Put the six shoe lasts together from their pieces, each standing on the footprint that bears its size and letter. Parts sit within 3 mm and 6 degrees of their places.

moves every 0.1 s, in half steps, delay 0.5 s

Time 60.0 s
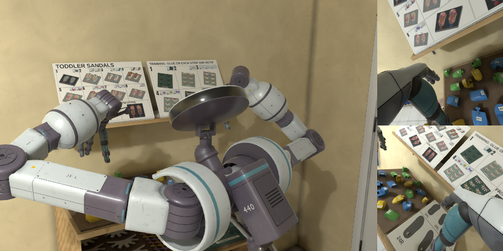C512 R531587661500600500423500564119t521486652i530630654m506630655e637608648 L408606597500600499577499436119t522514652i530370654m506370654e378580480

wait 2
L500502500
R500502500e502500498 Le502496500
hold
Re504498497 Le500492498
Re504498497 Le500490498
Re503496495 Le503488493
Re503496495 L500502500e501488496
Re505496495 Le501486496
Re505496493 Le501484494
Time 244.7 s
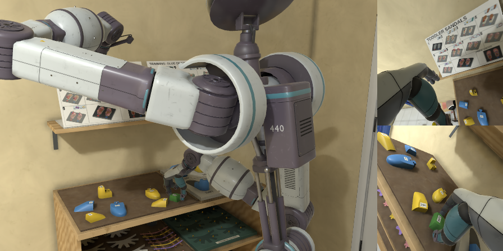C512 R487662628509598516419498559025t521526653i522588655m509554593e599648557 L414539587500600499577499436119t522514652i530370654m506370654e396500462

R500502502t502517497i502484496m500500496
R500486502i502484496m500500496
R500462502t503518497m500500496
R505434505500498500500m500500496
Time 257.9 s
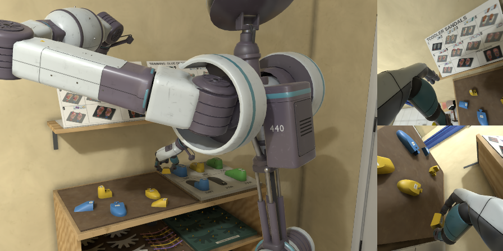C512 R474644667496583556400498496019t521530653i524583655m509556578e617577644 L413540587500600499577499436119t522514652i530370654m506370654e396500462

R547500562500486500500
R547500562500486500500t501514497i501486497e513494495
R547502562500486500500t501513497i501488497e513514491
R549502562500484500500t502514497i502486496e510522490
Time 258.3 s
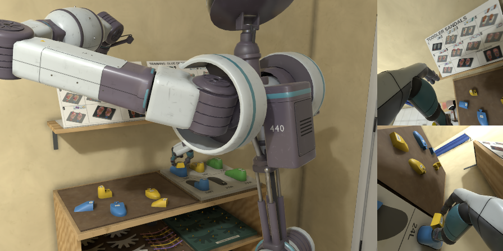C512 R490644688486583554403498477019t521530653i524583655m509556578e628560645 L414539587500600499577499436119t522514652i530370654m506370654e396500462

R549502564500484500500t502516496i502484495
R549506564500484500500t502517496i502483495
R538518549500486500500
R520528529
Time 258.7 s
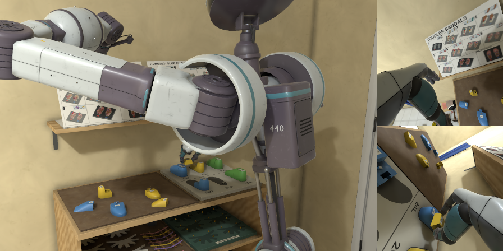C512 R501644703478583551406497465019t520530653i523583655m509556578e632555645 L413539587500600499577499436119t522514652i530370654m506370654e396500462

R506524511
R500516502t501516497i502486497
R500506500t501510498i501491498
Rt501507499i501493499
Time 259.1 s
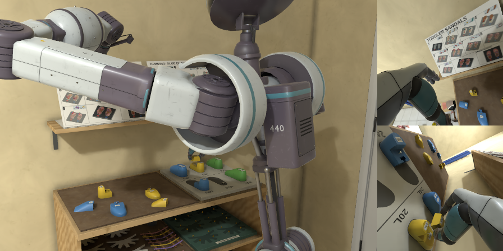C512 R511645716473583548411497454019t521530653i523583654m509556578e633559643 L414539587500600499577499436119t522514652i530370654m506370654e396500462

hold
hold
R500502500
hold
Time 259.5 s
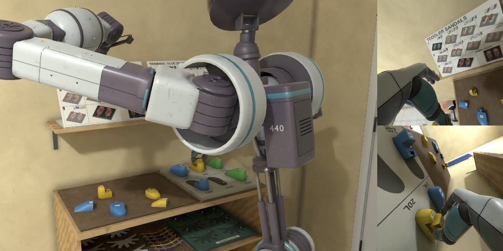C512 R514650720471583547413497451019t520530653i523583654m509556578e631563643 L413539587500600499577499436119t522514652i530370654m506370654e396500462

R500500500
hold
hold
hold
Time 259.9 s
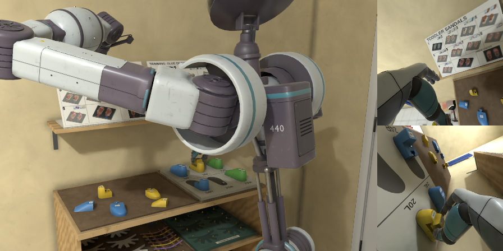C512 R514650720471583547413497452020t521529653i523584655m509556578e631563643 L413539587500600499577499436119t522514652i530370654m506370654e396500462

hold
R503502495502498500500
R504504491504498499500
R504504491504498497500
R503506493
R502506498
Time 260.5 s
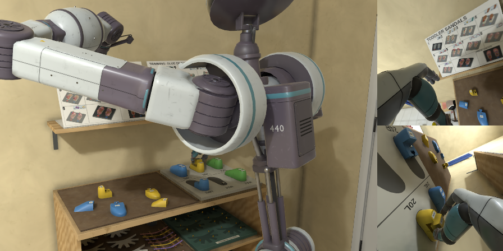C512 R514650720471583547413497452020t521529653i523584655m509556578e631563643 L413539587500600499577499436119t522514652i530370654m506370654e396500462

R500508498
R498506500
R500506500t500508498
R502506500
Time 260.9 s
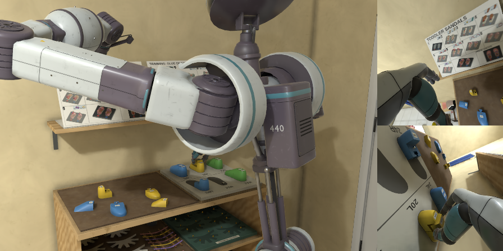C512 R514651719471583549413499451020t521529653i523584655m509556578e632563642 L413539587500600499577499436119t522514652i530370654m506370654e396500462

R502508500
R500508500
hold
hold
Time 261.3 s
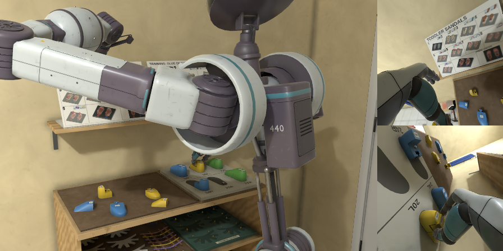C512 R514652718472583548413499450020t521529653i523584655m509556578e632563642 L413539587500600499577499436119t522514652i530370654m506370654e396500462

Rt500506499i501494499
R500504500t500501500i500499500
Rt500499500i500501500
R500502500
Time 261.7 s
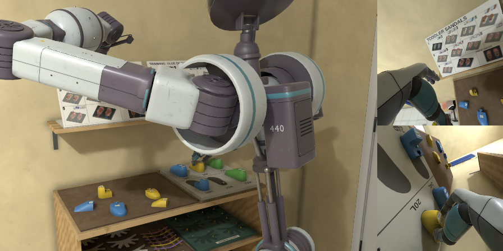C512 R514653718471583549413499450020t520529653i523584655m509556578e632564642 L413539587500600499577499436119t522514652i530370654m506370654e396500462

Rt501499500i500501500
R498494502i500501500
R500476500t501496500i500504500
R498458498t501492500i499509499m500499505
R483452487500506500500t501490500i499511499m500498509
R464460473496514499500t500490500i499511500m500499510
R447474462493520497500t500490500i499510500m500500508
R438486455493524497500t500490500i500509500m499500505
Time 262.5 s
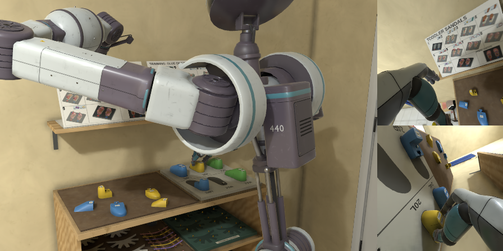C512 R514653718472583548413499450023t520527653i522586655m509556578e632564642 L413540587500600499577499436119t522514652i530370654m506370654e396500462

R433494452493526497500t500494500m499500503e474492515
R431496451493526497500t500498500m500500502e470504512
R431496451494526499500e467530507
R431498449492526500500i500501500e465558499
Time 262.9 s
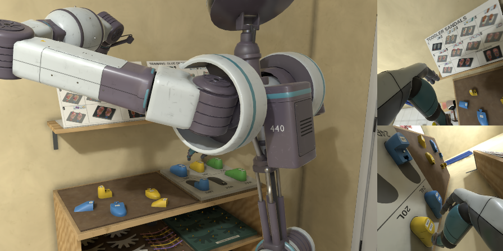C512 R510644715475584549410499456040t521516653i521599655m509554588e633559643 L414539587500600499577499436119t522514652i530370654m506370654e396500462

R423502442491532498500t501500500e452576495
R403500432489540498500
R387494425490544500500
R386500421490546500500
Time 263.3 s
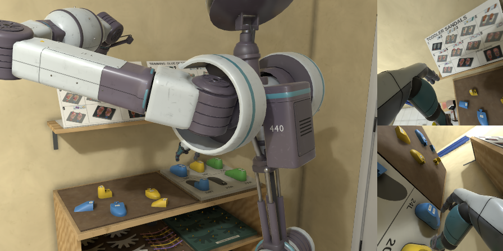C512 R497643705486586549404500473051t521509653i521606654m508554592e628558646 L413539587500600499577499436119t522514652i530370654m506370654e396500462

R386500421490546500500
R386498421490546502500
R386498421490546502500e365572478
R388500418488546502500e360562471
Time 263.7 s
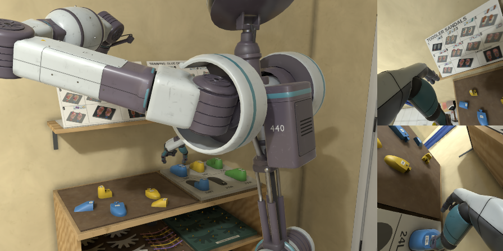C512 R480643692498590544400499498051t522509653i521607654m509554593e618572645 L414539587500600499577500436119t522514652i530370654m506370654e396499462

R388500418489544504500
R386498421491544506500
R388502420491544504500
R388502418493546504500e354530441
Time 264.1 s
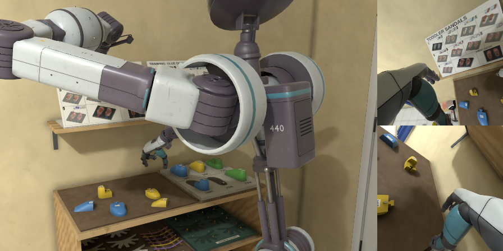C512 R457643676510593535405499530051t522509653i521607654m509554593e594590643 L413539587500600499577499436119t522514652i530370654m506370654e396499462

R390500420493544505500
R395502421493542507500
R409506430495538507500
R426510443497530505500
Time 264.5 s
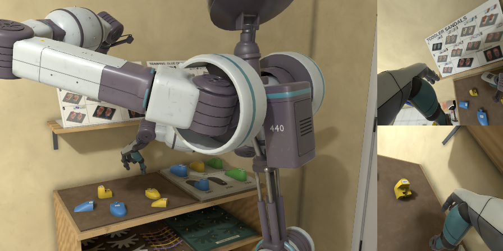C512 R434643659516596523419499559051t522509653i521607654m509554593e566602635 L413539587500600499577499436119t522514652i530370654m506370654e396499462

R452520463498520502500
R476530482498510502500e475502478
R493526495
R500512500
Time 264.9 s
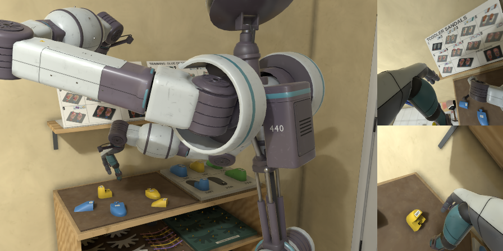C512 R412643643516598511441500581051t522509653i521607654m509554593e537607622 L413539587500600499577499436119t522514652i530370654m506370654e396500462

hold
hold
hold
hold
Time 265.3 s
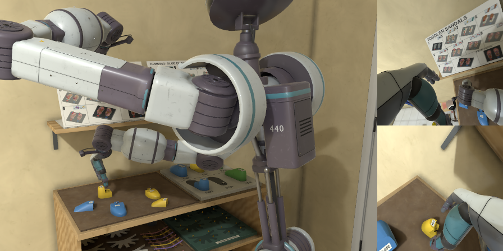C512 R404647636515598508452500588051t522509653i521607654m509554593e523608612 L413540587500600499577499436119t522514652i530370654m506370654e396500462

hold
Re497520476
Re493538454
Re490544441
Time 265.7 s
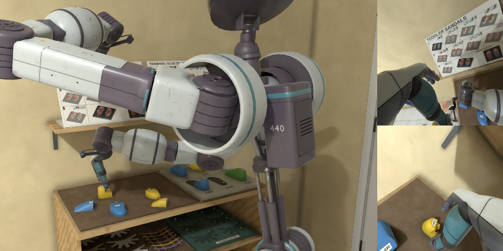C512 R404647636515599508452500588051t522509653i521607654m509554593e524608612 L413539587500600499577499436119t522514652i530370654m506370654e396500462

Re488540439
Re488536437
Re485534436
Re488524451
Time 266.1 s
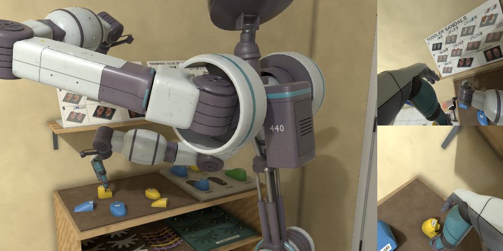C512 R404647636515599508452500588051t522509653i521607654m509554593e524609611 L413539587500600499577499436119t522514652i530370654m506370654e396500462

R500500502
hold
R500500500502500500500
hold
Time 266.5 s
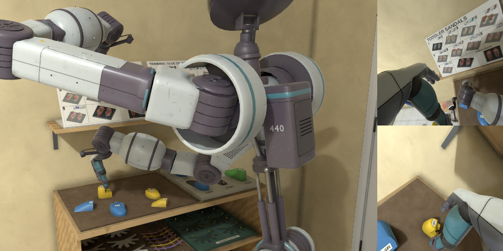C512 R404647636515599507452501587051t522509653i521607654m509554593e521617599 L413539587500600499577499436119t522514652i530370654m506370654e396499462

Rt500501500i500499500
R498508500t500505500i500495500
R500522500502500500500t500508500i500492500
R500536500502500498500t500510500i500490500
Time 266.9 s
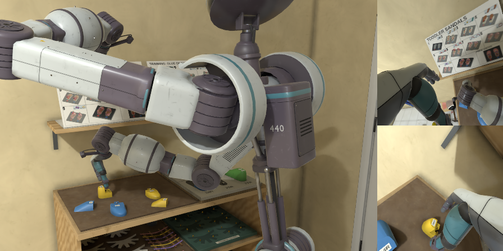C512 R404648636515599508452500588051t522509653i521607654m509554593e520620593 L413539587500600499577499436119t522514652i530370654m506370654e396500462

R500546498502500498500t499511500i500490500
R498542500502500500500t500510500i501489500
R500536500t500509500i501489500
R500518500t500509500i501489500
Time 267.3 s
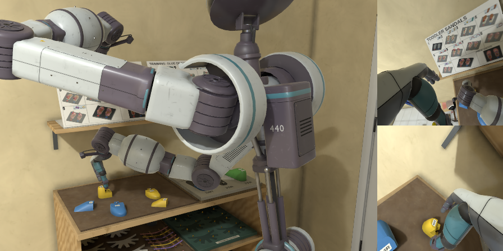C512 R404648636515599508452500588047t522512653i521604654m509554593e520620593 L413539587500600499577499436119t522514652i530370654m506370654e396500462

R502508500t500509500i501494500
Rt500498500i500499500
Rt501507498i501491498m500500498
Rt502516496i503481495m500499496
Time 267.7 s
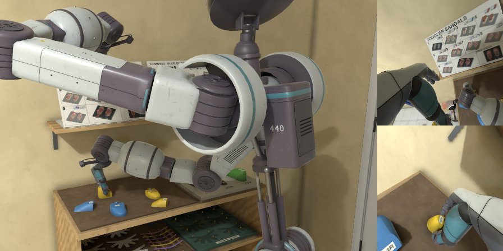C512 R404657636516598510452499588028t521524653i522590654m509554593e521622591 L413540587500600499577499436119t522514652i530370654m506370654e396500462

Rt502523494i503477493
Rm500500496
R500486500t502524494i504477493m500500496
R500464500m500500496
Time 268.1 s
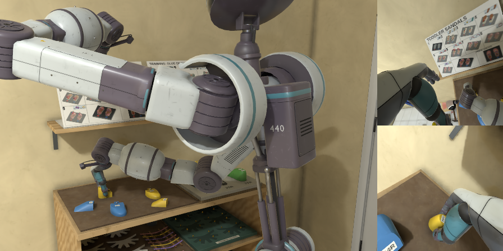C512 R404658636516598510452499588022t521528653i523586655m509554593e521623590 L414539587500600499577499436119t522514652i530370654m506370654e396500462

R502438502500498500500m500500496
R511420504500496500500
R538426509500488500500t503524494m500500496
R571446517500478500500e574510557
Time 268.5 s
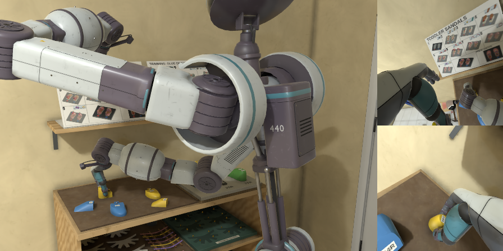C512 R404659636516598510452499588019t521529653i523584654m509554588e521623590 L413539587500600499577499436119t522514652i530370654m506370654e396500462

R605474524500468498500e618520570
R626488530500460498500m500501498e644522567
R637498532498456498500e660520556
R639500531498456500500e665510553
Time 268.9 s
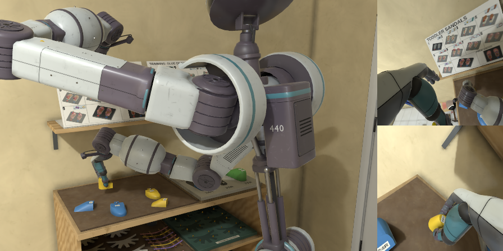C512 R405645636515598510450499586019t521529653i523584654m509554583e521621592 L413539587500600499577499436119t522514652i530370654m506370654e396500462

R637500532498456500500
R637502532498456498500
R637500534498456498500
R639502531496456499500
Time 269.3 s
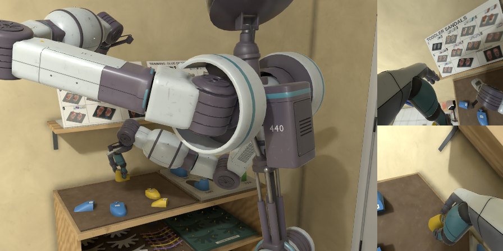C512 R427640641513598515431498572019t521529653i523584654m509555580e542625604 L413539587500600499577499436119t522514652i530370654m506370654e396500462

R639502531496456499500
R639500533498456500500
R637500534498456500500
R637502534496456499500
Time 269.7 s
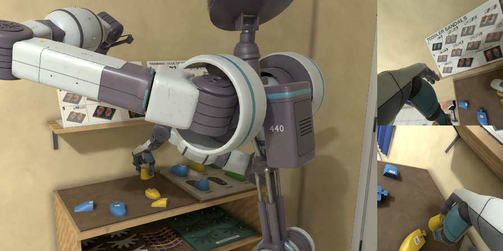C512 R451640647508598518414498550020t521529653i523584654m509555579e577625614 L413539587500600499577499436119t522514652i530370654m506370654e396500462

R635502534496456499500
R633502535498456500500e628370509
R627500532498458500500e607378503
R618500530498462498500e582402494
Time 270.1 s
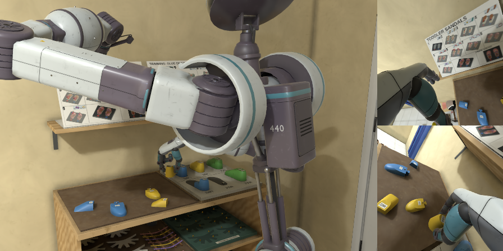C512 R482640655502598520401499517020t521529653i523584654m509555579e612613621 L413539587500600499577499436119t522514652i530370654m506370654e396500462

R612502529498464498500e557468470
R613504533498464498500e545514450
R614514528498466498500t504524494m500501499e538518454
R591526525498472498500
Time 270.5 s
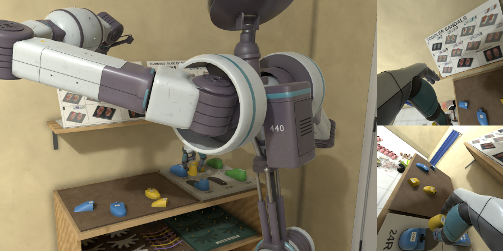C512 R509641661496598519401499486019t521529653i523584654m509555579e642589625 L413539587500600499577499436119t522514652i530370654m506370654e396500462

R560542517497482496500
R528548509499492496500
R509544504
R502530502
